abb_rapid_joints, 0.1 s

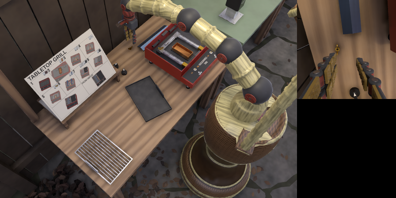R joints 15 57 13 43 0 67 96, 817 -208 926, -1 0 -100, -93 36 1, 40. Torso joints 247. Base. Camera 184 794 2218, 23 -44 -87, -89 -45 0
MoveAbsJ [14.9,57.1,13.2,43.2,0.1,66.5,96.3], vmax, fine, tool0;
g_MoveTo 40.0;
Set_torso [247.4];
Set_base [0.0,0.0,0.0];

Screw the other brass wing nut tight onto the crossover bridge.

MoveAbsJ [14.2,64.2,11.2,37.7,0.1,66.4,89.1], vmax, fine, tool0;
Set_base [0.0,0.1,0.0];
